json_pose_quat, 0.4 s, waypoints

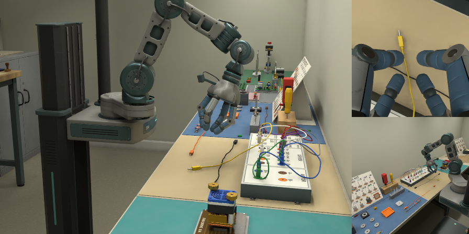R 426 -141 136, -34 -21 -91, 29 90 -32, 33, tips 0 -26 158, 26 0 157, 0 26 157, -26 0 157. Base. Camera 617 -1551 525, -21 95 -24, 98 22 1
{"arm": {"position": [0.426, -0.141, 0.136], "rotation": [0.153, -0.173, -0.963, 0.139], "gripper": 0.033, "thumb": [0.000, -0.026, 0.158], "index": [0.026, 0.000, 0.157], "middle": [0.000, 0.026, 0.157], "ring": [-0.026, 0.000, 0.157]}, "base": [0.000, 0.000, 0.000]}

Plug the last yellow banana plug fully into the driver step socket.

{"arm": {"position": [0.382, -0.201, 0.071], "rotation": [0.212, -0.107, -0.956, 0.171], "index": [0.025, 0.000, 0.157], "middle": [0.000, 0.026, 0.158]}}
